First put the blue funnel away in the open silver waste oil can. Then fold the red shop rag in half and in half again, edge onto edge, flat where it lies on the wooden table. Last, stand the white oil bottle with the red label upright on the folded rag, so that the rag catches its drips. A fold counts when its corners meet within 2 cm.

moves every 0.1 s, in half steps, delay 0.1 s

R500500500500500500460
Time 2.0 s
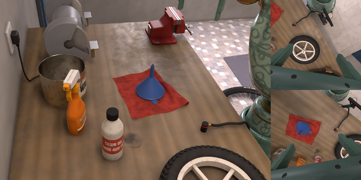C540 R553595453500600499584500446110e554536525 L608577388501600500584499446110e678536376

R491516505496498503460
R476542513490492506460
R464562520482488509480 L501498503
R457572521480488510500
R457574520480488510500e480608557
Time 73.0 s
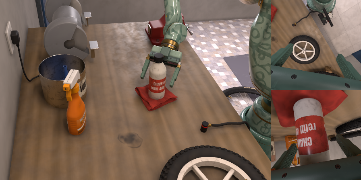C540 R526660449467550420592500462100e542577539 L608577388501600500584499446110e678536376

R503498504
R508494517
R514490535
R521486550
R524484556
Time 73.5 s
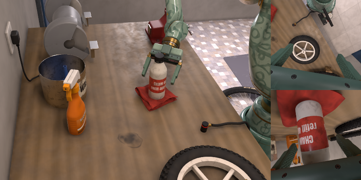C540 R529659454467550420592500461100e545572542 L608577388501600500584499446110e678536376

R526484561
R527482564
R525484560
R521486550
R511492527
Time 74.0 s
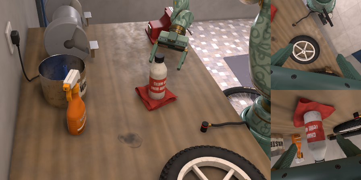C540 R536654471467551420592500462100e553560546 L608577388501600500584499446110e678536376

R503498508
hold
hold
hold
hold
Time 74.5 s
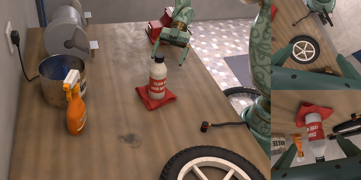C540 R537654473467550420592500462100e553560546 L608577388501600500584499446110e678536376

hold
hold
hold
hold
hold
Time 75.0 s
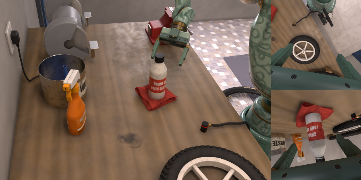C540 R536654473467550420592500462100e553560546 L608577388501600500584499446110e678536376

done
